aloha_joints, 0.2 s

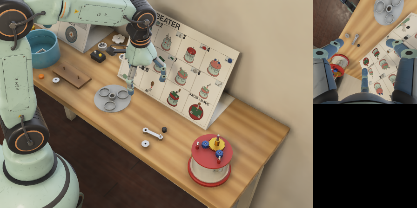R joints 24 -5 112 4 66 -35, 325 -141 220, -2 0 -100, 99 17 -1, 111, tips 0 -64 147, 55 32 147, -55 31 147. Torso joints 249. Base. Camera -356 -758 1170, 50 41 -76, 63 -78 0
[0.421, -0.091, 1.954, 0.064, 1.148, -0.616, 0.78, 0.000, -0.064, 0.147, 0.055, 0.032, 0.147, -0.055, 0.031, 0.147, 0.249, 0.000, 0.000, 0.000]

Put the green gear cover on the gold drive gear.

[0.278, -0.142, 2.002, 0.057, 1.146, -0.385, 0.78, 0.000, -0.063, 0.147, 0.055, 0.031, 0.146, -0.055, 0.031, 0.146, 0.249, 0.000, 0.000, 0.000]
